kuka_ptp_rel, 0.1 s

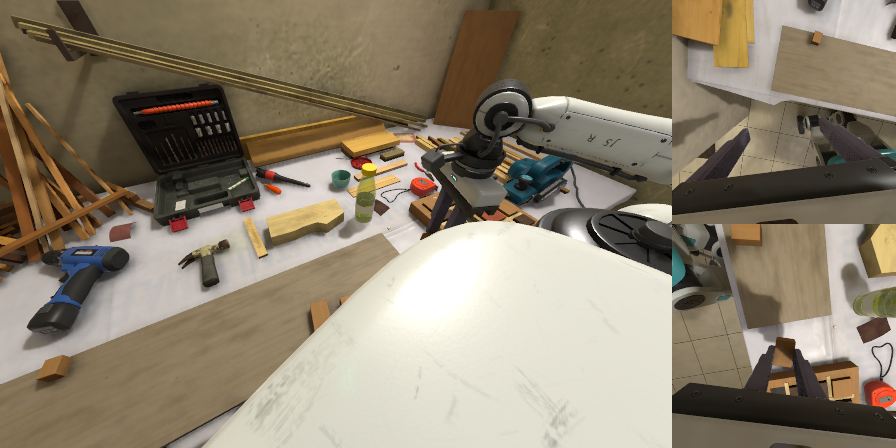R joints 89 125 -79 139 -82 95 -36, 185 -447 95, 1 1 -100, 78 -62 0, 34. L joints 116 74 -84 120 113 -112 51, 330 330 225, 0 0 -100, 0 -100 0, 128. Torso joints 359. Base. Camera 125 -59 460, 48 -51 -71, -73 -68 0

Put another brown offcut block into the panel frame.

R: PTP_REL {A1 1.27, A2 3.45, A3 -0.96, A4 -2.21, A5 -0.88, A6 0.81, A7 -9.16}
R: GRIP(0.4)
L: PTP_REL {A1 -0.02, A2 0.08, A3 0.00, A4 0.08, A5 -0.02, A6 0.03, A7 -0.02}
